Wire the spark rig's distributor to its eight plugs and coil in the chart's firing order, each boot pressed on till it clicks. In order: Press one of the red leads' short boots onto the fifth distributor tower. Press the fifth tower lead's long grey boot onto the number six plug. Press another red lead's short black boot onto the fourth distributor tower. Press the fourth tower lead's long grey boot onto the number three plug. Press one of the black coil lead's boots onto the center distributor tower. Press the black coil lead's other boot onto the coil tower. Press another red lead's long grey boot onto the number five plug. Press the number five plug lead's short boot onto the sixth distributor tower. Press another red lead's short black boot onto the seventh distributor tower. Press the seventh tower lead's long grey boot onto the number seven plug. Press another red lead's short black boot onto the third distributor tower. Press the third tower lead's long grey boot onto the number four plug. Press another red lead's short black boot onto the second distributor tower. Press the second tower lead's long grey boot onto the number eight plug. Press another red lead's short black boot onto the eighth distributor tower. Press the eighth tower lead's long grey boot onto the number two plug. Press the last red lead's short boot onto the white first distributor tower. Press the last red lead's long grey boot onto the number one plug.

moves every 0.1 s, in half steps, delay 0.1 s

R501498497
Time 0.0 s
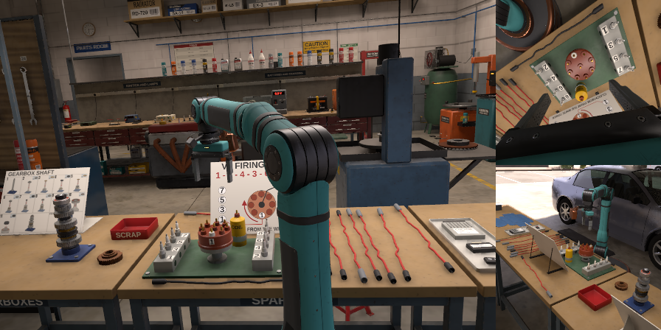C513 R466582549500600500408500538110

E503510
E511535
E521568
E529593
E531601
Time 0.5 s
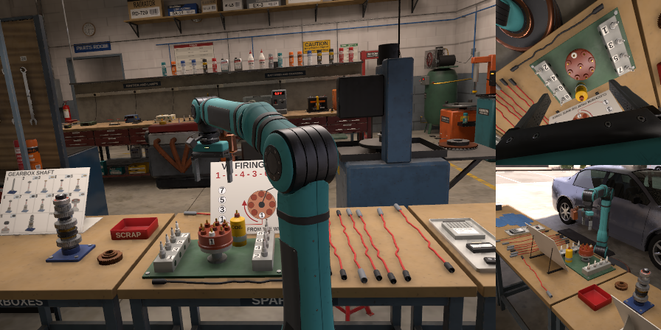C513 R466582549500600500408500538110

E527587
E518556
hold
hold
hold
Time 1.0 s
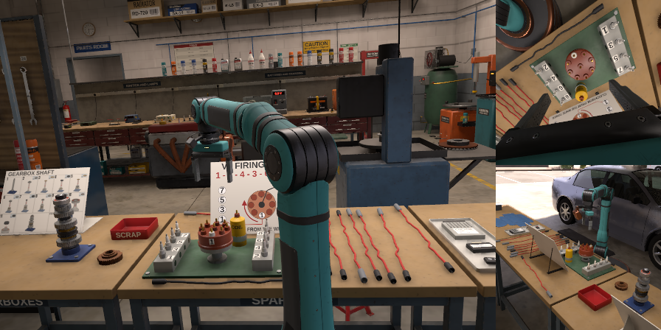C513 R466582549500600500408500538110

hold
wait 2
R514472492507496497500
R528448489515494494500
R544420482523490493500
R552408480527488492500
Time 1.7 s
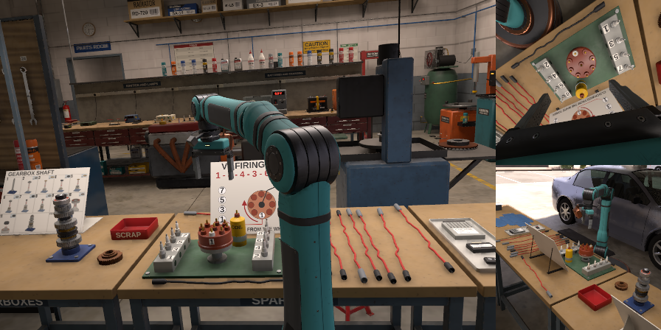C513 R468578548502600503407500536110

R556400479531486491500
R560396477534486488500
R563400475536486488500
R566404476536486489500
R566414476539484491500
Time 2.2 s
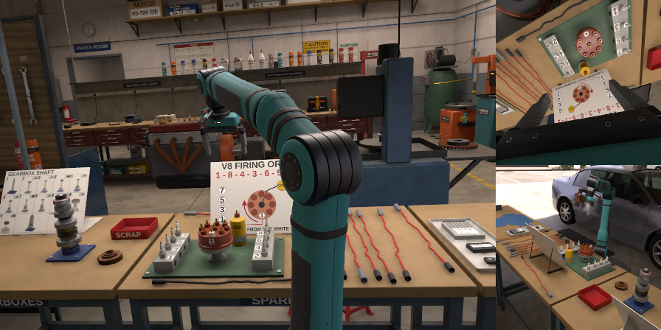C513 R480556544507596528404500526110

R564424476539484492500
R562440476537484492500
R557456477535486493500
R547472480530488495500
R538482482526490496500
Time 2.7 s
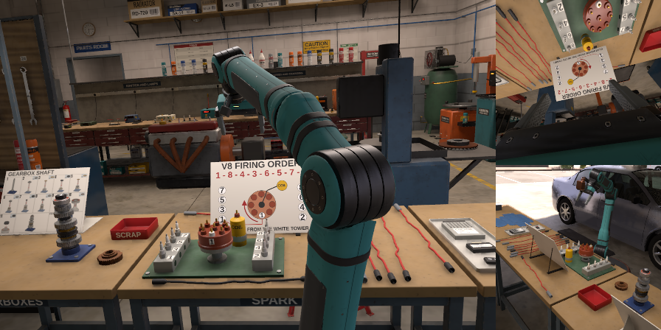C513 R495541539508583555401500514110

R523490489516494498500
hold
hold
hold
hold
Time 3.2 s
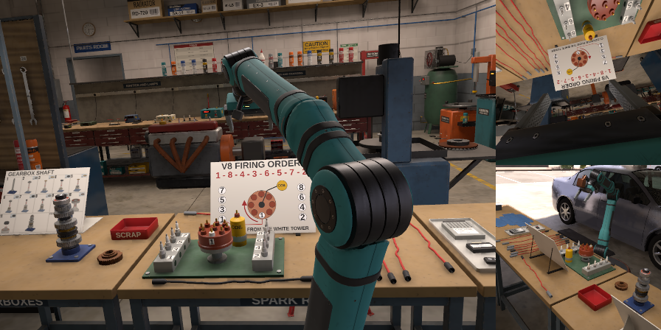C513 R500539537506576564400500510110

hold
hold
hold
R498496496
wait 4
B499503500
B498509500
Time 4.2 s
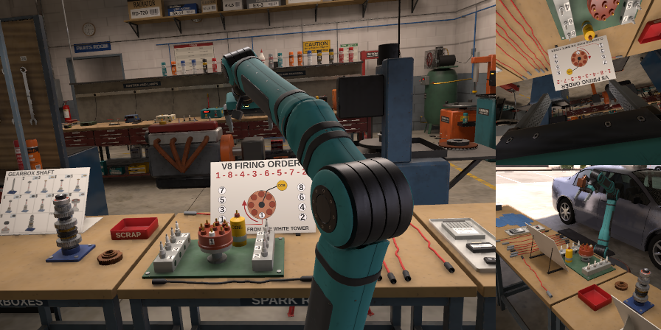C513 R500538537506577564400500510110

B497516500
R496500498 B495523500
B494529500
B492534500
R498498498 B491540500
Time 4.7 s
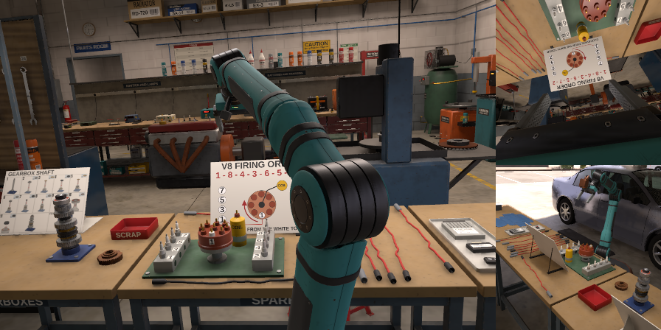C513 R490538539506576564400500510110

B490545501
B489550501
B488555500
B487559500
B486562500
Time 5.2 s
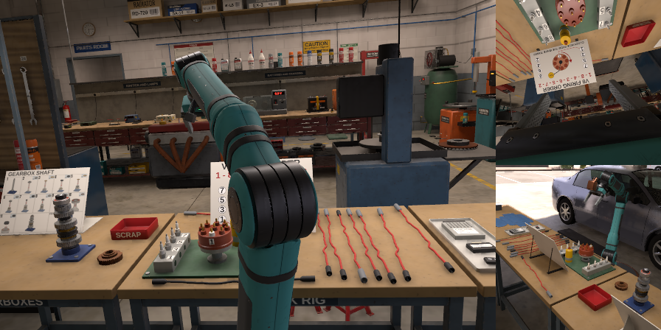C513 R465538543506577564400500510110

B486565501
B485568501
B485570500
B485571500
B485571501
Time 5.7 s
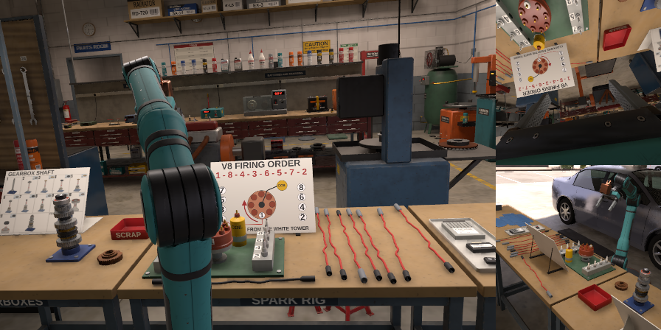C513 R428538549506577564400500510110

B484571501
B484570500
B485569500
B485567500
B486565501
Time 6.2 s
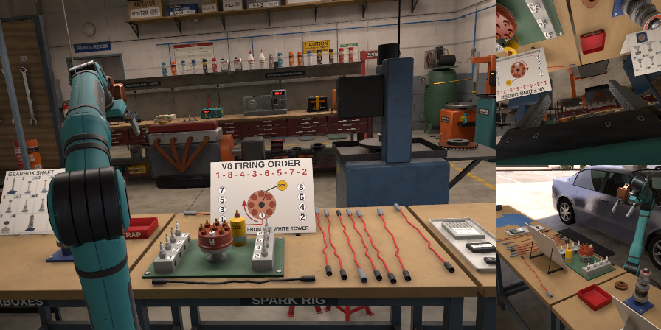C513 R389538556506576564400500509110

B486562501
B487558500
B488554500
B490549500
B491544500
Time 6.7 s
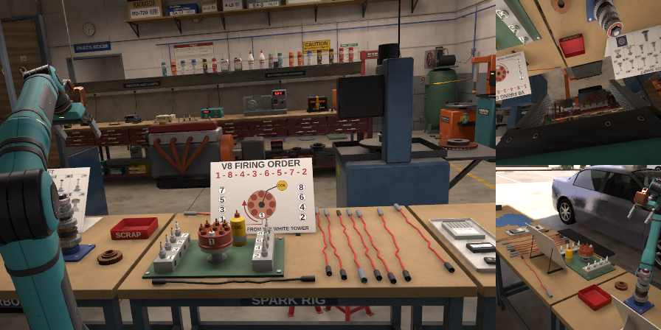C513 R355538562506577564400500509110

B491539500
B492533501
B494527501
B496521500
B497515500
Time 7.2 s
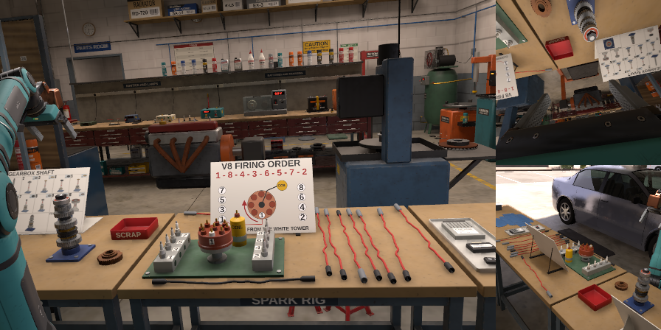C513 R335538565506577564400500509110

B498508500
hold
hold
hold
hold
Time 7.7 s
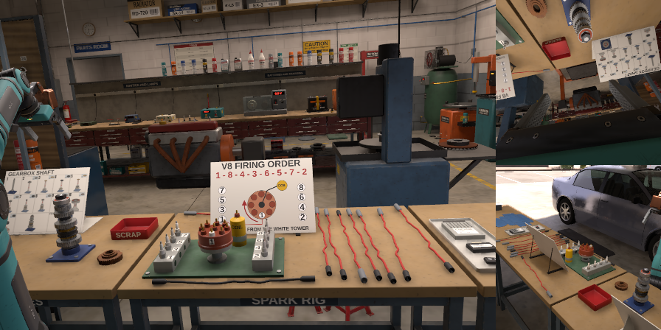C513 R331538566506577564400500509110

hold
R518506494500502500460
R539512490500506500460
R563520484502516500460
R581526482502524500460
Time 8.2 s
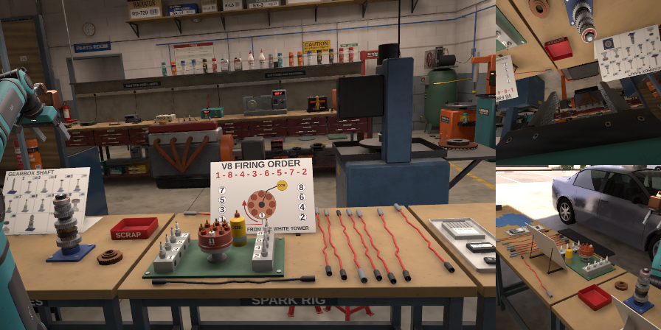C513 R335540565507577564401500511067

R600530477502534500475
R613532474502540498500
R621534472502546498500
R621536472501546498500
R624536471501548497500
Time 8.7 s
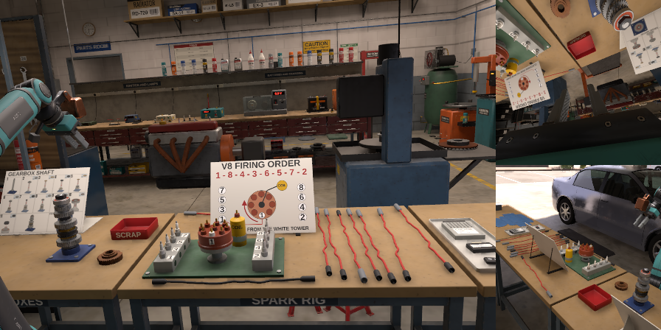C513 R359548560525576561408499539034

R624536469501548497500
R625538470501548497500
R626538470502548496500
R627540469502548496500
R629540468500548494500
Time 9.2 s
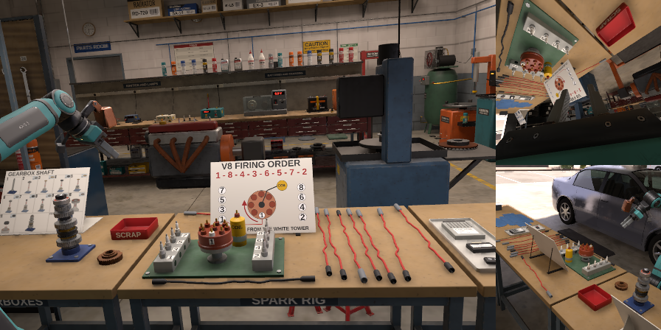C513 R388557554545575549428499569034

R627540467499548496500
R626540468500548497500
R625540467501548496500
R624542466500548496500
R623540467500548496500
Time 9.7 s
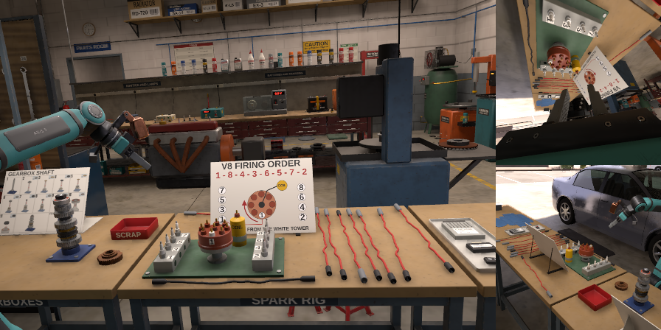C513 R416566547561574529457499590034

R623542468500548496500
R621542468499548496500
R620544468499548496500
R620544465499548496500
R621546465498548496500
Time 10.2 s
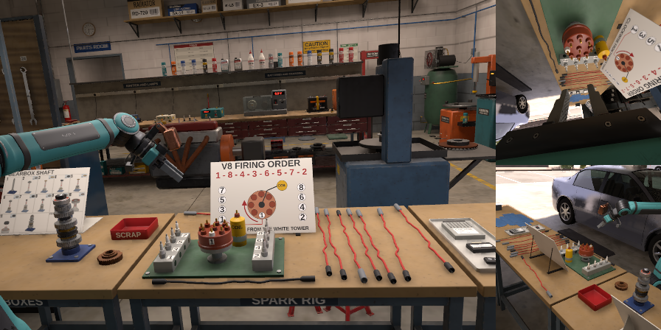C513 R444576540569573505493499600034

R619546466498546496500
R619546467498546496500
R619546467498546496500
R618548466499548496500
R617548466499548496500
